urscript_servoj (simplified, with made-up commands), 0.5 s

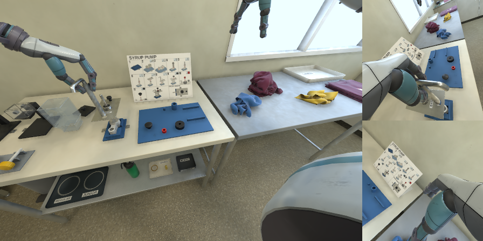R joints 40 99 20 97 97 -82 10, 600 -622 410, 0 0 -100, 100 0 0, 119, tips 21 -14 152, 30 130 154, 6 130 155. L joints 124 37 -76 87 114 -72 -27, 764 31 263, -8 -7 -99, -20 98 -6, 7, tips 20 -45 153, 35 -75 155, 8 -69 153. Torso joints 391. Base. Camera 220 -46 479, 62 -40 -68, -54 -84 0
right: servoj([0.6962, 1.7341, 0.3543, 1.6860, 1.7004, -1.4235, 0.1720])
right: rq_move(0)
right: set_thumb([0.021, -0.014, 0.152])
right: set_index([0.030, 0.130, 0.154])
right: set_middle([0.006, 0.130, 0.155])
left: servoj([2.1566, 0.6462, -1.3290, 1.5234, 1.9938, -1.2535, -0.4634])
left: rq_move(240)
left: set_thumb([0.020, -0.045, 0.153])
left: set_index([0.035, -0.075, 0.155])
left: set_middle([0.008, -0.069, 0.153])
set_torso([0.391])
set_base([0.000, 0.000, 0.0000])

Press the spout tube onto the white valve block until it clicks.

right: servoj([0.6958, 1.7376, 0.3558, 1.6861, 1.7029, -1.4235, 0.1729])
left: servoj([2.1018, 0.6813, -1.2915, 1.5146, 2.0480, -1.2119, -0.4836])
left: rq_move(255)
left: set_thumb([0.024, -0.061, 0.148])
left: set_index([0.032, -0.062, 0.150])
left: set_middle([0.008, -0.065, 0.152])
set_torso([0.390])
set_base([0.000, 0.000, 0.0001])
